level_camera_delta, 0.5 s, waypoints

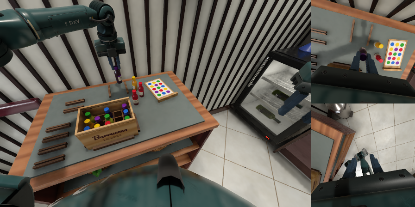R 361 232 194, 0 100 0, 86 0 -50, 40. L -188 269 516, -6 98 17, 94 0 34, 18. Base. Head 5 45. Camera 466, 0 71 71, 100 0 0

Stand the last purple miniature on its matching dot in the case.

R500500500 L535471312499500500482 B500500500 E499500
